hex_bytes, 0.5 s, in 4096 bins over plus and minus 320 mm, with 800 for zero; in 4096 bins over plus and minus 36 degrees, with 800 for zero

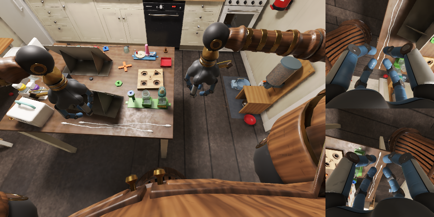R 170 560 423, 0 100 0, -55 0 -84, 32, tips 0 -26 179, 25 0 179, 0 25 179, -25 0 179. L -358 561 313, 0 100 -1, -84 0 55, 32, tips 0 26 178, 25 0 179, 0 -25 178, -25 0 179. Base. Head -12 60. Camera 936, 0 87 50, 100 0 0

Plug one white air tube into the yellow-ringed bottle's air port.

8007FF800800800800D648008008008008008008008008008008008007FF800800800800800D6480080080080080080080080080080080080086EB326EF800800
